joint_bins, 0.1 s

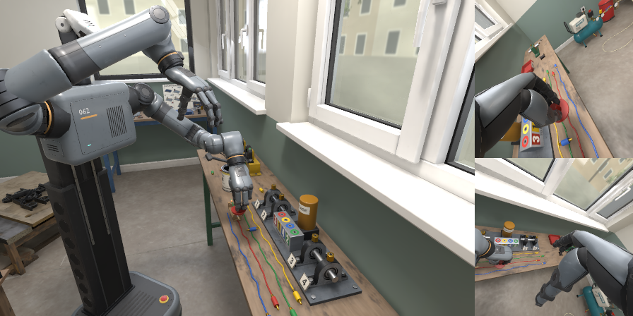R joints 95 55 -55 96 -106 94 -121, 543 -30 480, 0 0 -100, 100 0 0, 96, tips 17 -13 122, 29 106 123, 6 107 125, -18 107 121. L joints 31 38 -35 105 48 -67 4, 595 96 151, 0 0 -100, -72 69 0, 10, tips 17 -32 124, 25 -59 125, 6 -58 124, -14 -42 56. Torso joints 722. Base. Camera 948 -617 651, -41 83 -38, 90 44 -1

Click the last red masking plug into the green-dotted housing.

128 127 128 127 128 128 128 255 128 128 128 128 128 128 128 128 128 128 128 128 128 128 128 128 128 128 128 0 128 128 128 128 128 128 128 128 128 128 128 128 128 128 128 135
